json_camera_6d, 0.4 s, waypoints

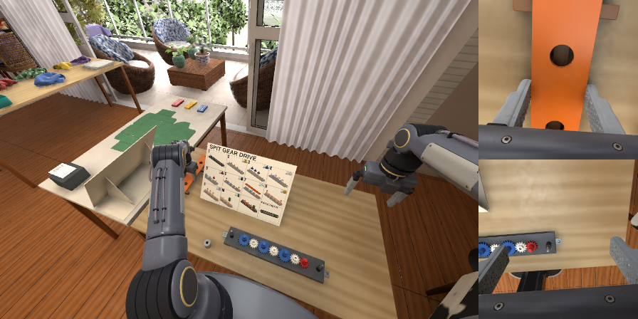R 400 114 557, 0 71 71, 94 25 -25, 110. L -279 101 1022, 0 71 71, 94 25 -25, 56. Base. Camera 1597, 0 -71 -71
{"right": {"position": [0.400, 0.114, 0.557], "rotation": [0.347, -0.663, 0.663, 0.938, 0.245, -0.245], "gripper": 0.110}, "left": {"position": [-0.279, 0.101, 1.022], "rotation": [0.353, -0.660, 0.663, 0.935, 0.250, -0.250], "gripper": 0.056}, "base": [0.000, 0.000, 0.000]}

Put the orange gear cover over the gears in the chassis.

{"right": {"position": [0.400, 0.114, 0.557], "rotation": [0.347, -0.662, 0.664, 0.938, 0.246, -0.245], "gripper": 0.110}, "left": {"position": [-0.279, 0.101, 1.022], "rotation": [0.353, -0.660, 0.663, 0.936, 0.250, -0.250], "gripper": 0.046}, "base": [0.000, 0.000, 0.000]}
